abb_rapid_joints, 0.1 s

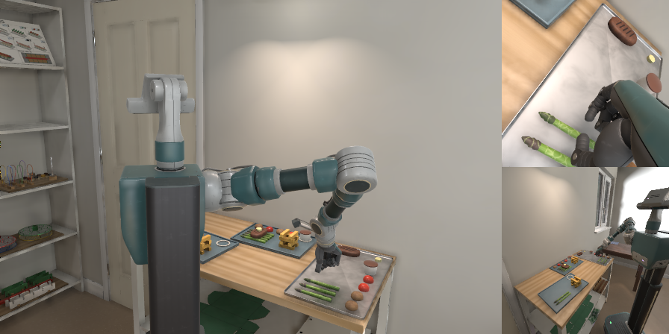R joints 61 129 -109 124 48 -28 68, 168 -517 53, -11 15 -98, 70 -69 -19, 9, tips 17 30 106, 18 63 107, 6 43 74, -10 40 66, -21 39 59. Torso joints 750. Base. Camera -922 28 691, 95 -24 -22, -24 -97 3
MoveAbsJ [60.9,128.9,-108.5,123.8,47.8,-28.4,68.0], vmax, fine, tool0;
g_MoveTo 8.6;
Set_thumb [17.4,29.8,106.1];
Set_index [17.9,63.4,107.5];
Set_middle [6.4,43.3,73.8];
Set_ring [-9.8,40.4,65.9];
Set_little [-21.3,38.7,59.3];
Set_torso [749.7];
Set_base [0.0,0.0,0.0];

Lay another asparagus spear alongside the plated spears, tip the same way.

MoveAbsJ [65.0,127.1,-115.1,120.6,42.5,-26.6,70.3], vmax, fine, tool0;
g_MoveTo 8.7;
Set_thumb [17.3,29.8,106.1];
Set_index [17.9,63.3,107.4];
Set_middle [6.4,43.5,73.7];
Set_ring [-9.8,40.7,65.5];
Set_little [-21.2,39.1,59.1];
